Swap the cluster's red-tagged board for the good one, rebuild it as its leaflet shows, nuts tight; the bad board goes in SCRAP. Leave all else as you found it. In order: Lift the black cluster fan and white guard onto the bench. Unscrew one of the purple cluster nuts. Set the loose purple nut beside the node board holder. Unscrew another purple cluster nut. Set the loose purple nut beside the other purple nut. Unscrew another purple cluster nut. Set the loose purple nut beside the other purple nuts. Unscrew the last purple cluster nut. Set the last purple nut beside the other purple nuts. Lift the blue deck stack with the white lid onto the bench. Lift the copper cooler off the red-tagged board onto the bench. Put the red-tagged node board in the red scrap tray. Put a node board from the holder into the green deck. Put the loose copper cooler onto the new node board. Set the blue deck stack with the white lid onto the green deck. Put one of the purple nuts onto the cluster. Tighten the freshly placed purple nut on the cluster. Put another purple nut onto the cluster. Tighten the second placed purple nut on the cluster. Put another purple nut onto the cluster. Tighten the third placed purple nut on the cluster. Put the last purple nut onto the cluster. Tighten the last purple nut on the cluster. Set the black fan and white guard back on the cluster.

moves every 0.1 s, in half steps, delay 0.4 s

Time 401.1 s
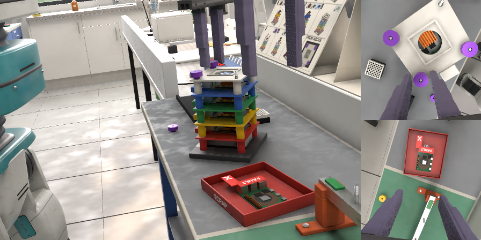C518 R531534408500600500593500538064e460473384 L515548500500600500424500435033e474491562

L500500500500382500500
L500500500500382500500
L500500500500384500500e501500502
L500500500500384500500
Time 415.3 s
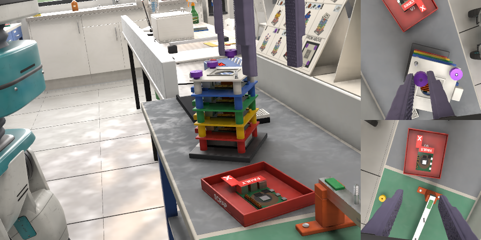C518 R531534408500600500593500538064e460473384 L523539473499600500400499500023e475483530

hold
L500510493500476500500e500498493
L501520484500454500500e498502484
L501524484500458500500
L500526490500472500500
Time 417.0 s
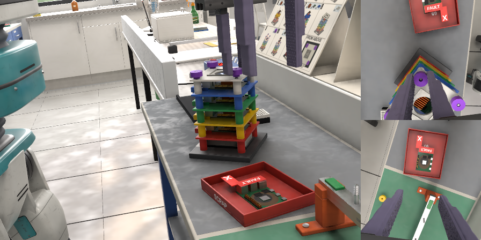C518 R531534408500600500593500538064e460473384 L524547470500600500405500470023e475487526

L500504500500620500500
L500504500500620500500
L500504500500620500500e500498500
L500504500500620500500
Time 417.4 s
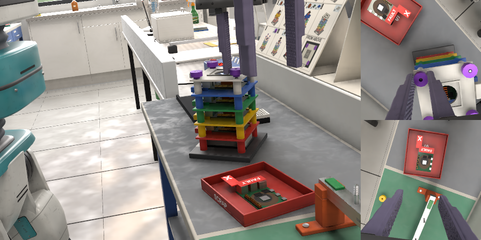C518 R531534408500600500593500538064e460473384 L524547470500600500415500553024e475487526

L498504501500620500500
L498504501500620500500
L498504501500620500500e502496499
L498504501500620500500
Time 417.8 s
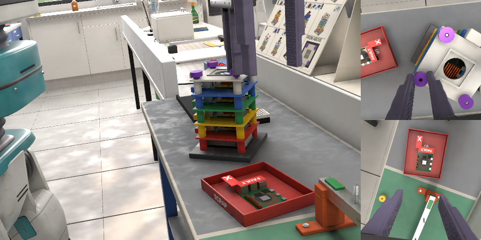C518 R531534408500600500593500538064e460473384 L524547470500600500488500599024e475487526

L498504501500620500500
L498504501500620500500
L500504503502620499500
L500504503502620499500e501496502
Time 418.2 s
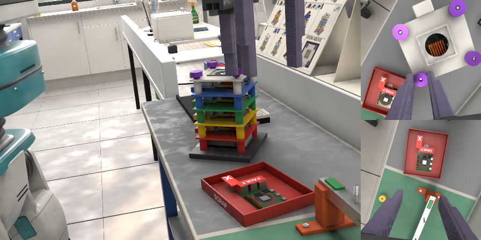C518 R531534408500600500593500538064e460473384 L524547470500600500570500571024e475487526

L501504502500620500500
L501504502500620500500
L501504502502620499500
L501504502500620500500e500498503
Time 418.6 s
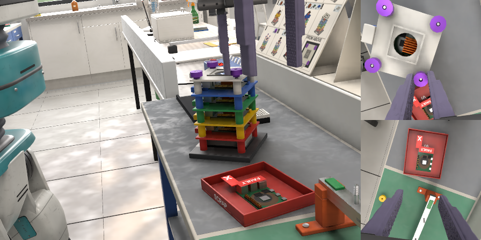C518 R531534408500600500593500538064e460473384 L524547470500600500599500490024e475487526

L501504502500620500500
L501504502500620500500
L501504502500620500500
L501504502500620500500
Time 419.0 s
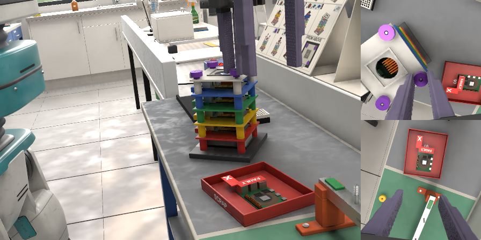C518 R531534408500600500593500538064e460473384 L524547470500600500554500416024e475487526

L501504502500612500500e500496503
L500504500500570500500
L502504499500526500500
hold
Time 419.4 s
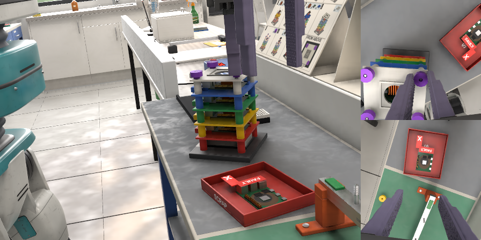C518 R531534408500600500593500538064e460473384 L524547470500600500468500405024e475487526

hold
L500500500
hold
hold
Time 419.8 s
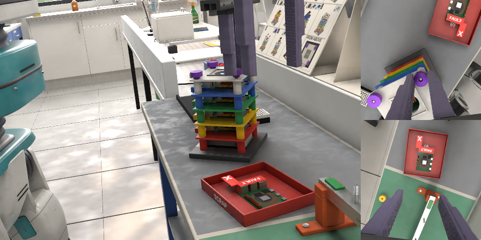C518 R531534408500600500593500538064e460473384 L524548470500600500432500427024e475486526

hold
L502500499500500500515
L502500499500500500510
hold
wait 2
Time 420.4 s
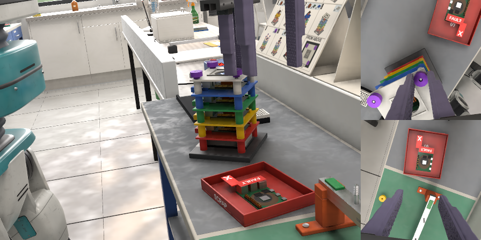C518 R531534408500600500593500538064e460473384 L524548470500600500432500427024e475486526

L500500500
L498500501500496500500
L500502500500460500500
L500504500500414500500
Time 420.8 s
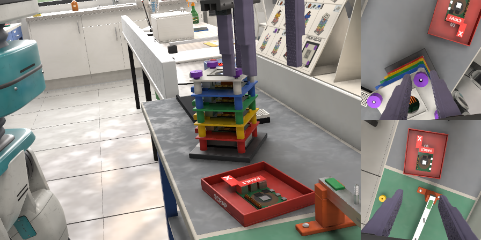C518 R531534408500600500593500538064e460473384 L524548470500600500432500427034e475486526

L500504500500390500500
L500502500500384500500e500498503
L500500500500384500500
L500500500500384500500
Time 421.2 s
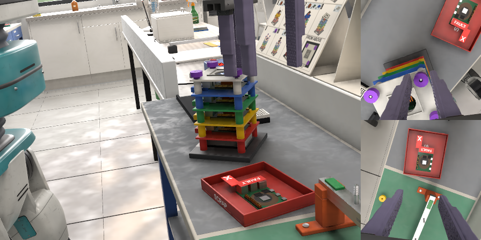C518 R531534408500600500593500538064e460473384 L524548470500600500449500414034e475487526

L498500501500382500500
L500500500500382500500e500496500
L500500500500384500500
L500500500500384500500
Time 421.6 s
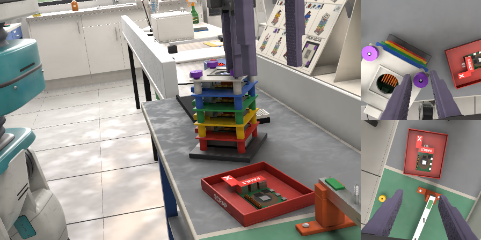C518 R531534408500600500593500538064e460473384 L524548470500600500533500406034e475487526

L500500500501382502500
L500500500501382502500e498496494
L500500500500384500500
L500500500500384500500
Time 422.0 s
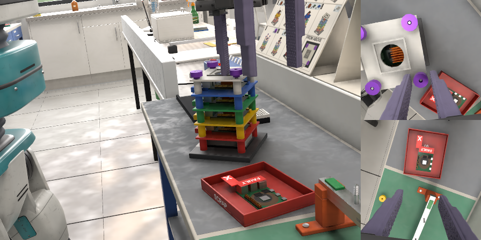C518 R531534408500600500593500538064e460473384 L524548470500600500594500466034e475487526

L498502501500382500500
L500500500500382500500e500496500
L500500500500384500500
L500498500500384500500
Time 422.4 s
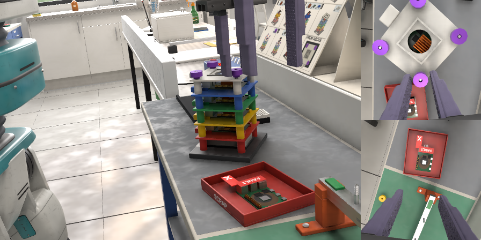C518 R531534408500600500593500538064e460472384 L524548470500600500586500551034e475487526

L500500500500384500500
L500500500500382500500e498498504
L500500500500382500500
L500500500500384500500
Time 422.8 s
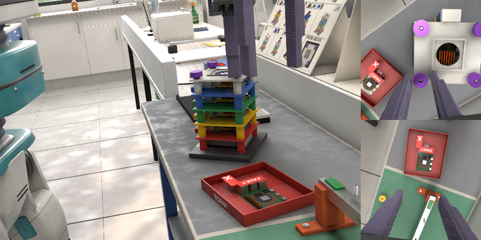C518 R531534408500600500593500538064e460473384 L524548470500600500515500599034e475487526

L499500498500384500500
L500500500499386498500e502496506
L500500500499422498500
L500500500500470500500
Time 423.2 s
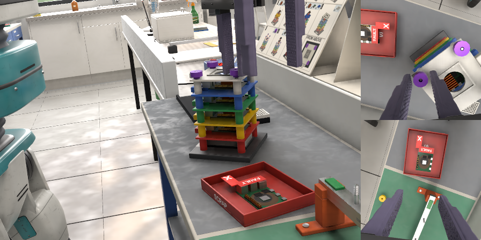C518 R531534408500600500593500538064e460473384 L524548470500600500433500574034e475487526

hold
L500500500500500500500
hold
hold
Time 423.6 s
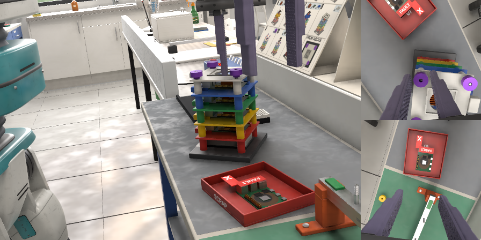C518 R531534408500600500593500538064e460473384 L524548470500600500401500516034e475487526

L500500500500500500487
hold
hold
hold
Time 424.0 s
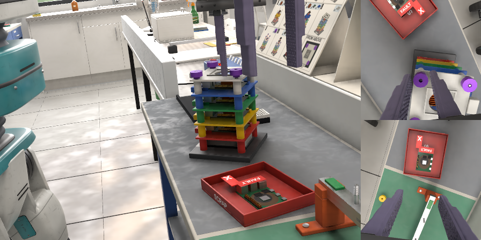C518 R531534408500600500593500538064e460473384 L524548470500600500401500516034e475487526

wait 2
L500500500498504501500
L500500500500540500500
L500500500500586500500
L500500500500610500500
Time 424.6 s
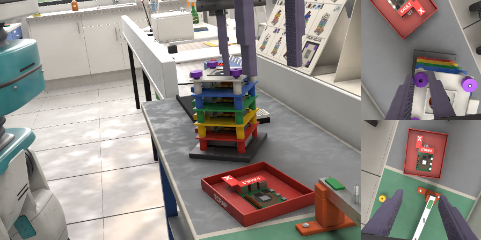C518 R531534408500600500593500538064e460473384 L524548470500600500401500516025e475487526

L500500500500616500500
L500500500500618500500e500494497
L500502500500618500500
L500502500500618500500
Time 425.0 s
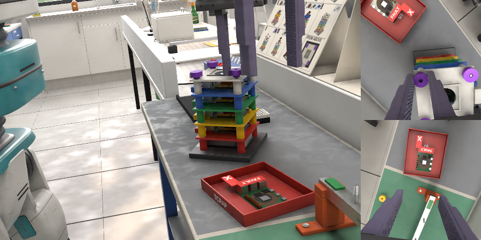C518 R531534408500600500593500538064e460473384 L524548470500600500411500546025e475487526

L500502500500616500500
L500502500500616500500e500494497
L500502500500618500500
L500502500500618500500
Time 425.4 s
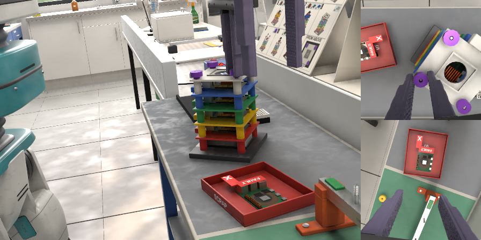C518 R531534408500600500593500538064e460473384 L524548470500600500479500598025e475487526

L500502500500616500500
L500502500500616500500
L500502500500618500500e500498500
L500502500500618500500
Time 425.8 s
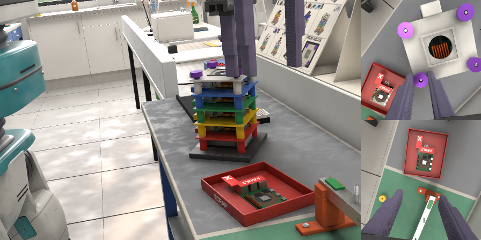C518 R531534408500600500593500538064e460473384 L524548470500600500562500578025e475487526

L500502500500618500500
L500502500500616500500
L500502500500616500500e498496504
L500502500500618500500
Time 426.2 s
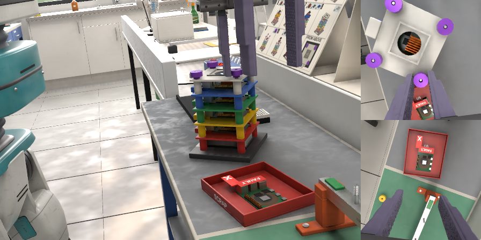C518 R531534408500600500593500538064e460473384 L524548470500600500600500502025e475487526

L500502500500618500500
L500502500500616500500
L500502500500616500500e500496503
L500502500500618500500
